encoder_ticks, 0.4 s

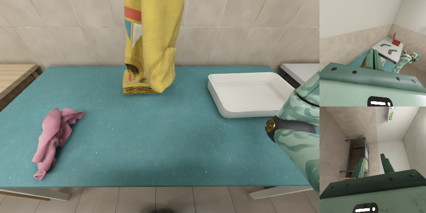R joints 69 18 10 119 32 117 47, 268 -513 471, -63 -77 -6, 4 -11 99, 45. L joints 118 16 -31 74 109 -88 29, 562 29 666, 50 -85 -16, -86 -50 0, 2. Torso joints 238. Base. Head 0 49. Camera 188 0 489, 66 0 -75, 0 -100 0
2833,2254,2163,3406,2417,3379,2579,45,3391,2226,1694,2889,3286,1048,2379,2,238,0,0,2048,2048,2603

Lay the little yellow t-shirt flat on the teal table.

2783,2329,2068,3420,2473,3332,2625,45,3391,2226,1694,2889,3285,1049,2380,3,238,0,0,2048,2047,2603
